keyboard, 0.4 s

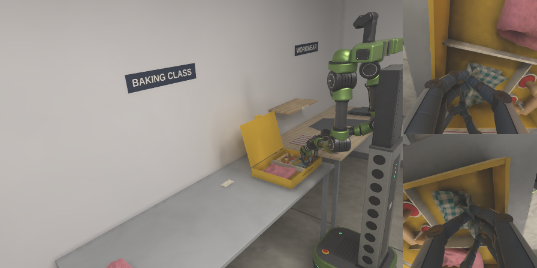R 779 975 1975, -22 97 -4, 57 10 -82, 0, tips 0 -5 144, 12 7 146, -12 7 147. L 715 978 1912, 5 98 21, -78 -9 61, 0, tips 0 5 146, 12 -9 146, -12 -7 148. Base. Camera 1040, -3 32 95, 99 10 0

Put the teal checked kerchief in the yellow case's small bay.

R> d2 f7 s2 k2 l1 L> d2 f7 s2 k1 e1 l2
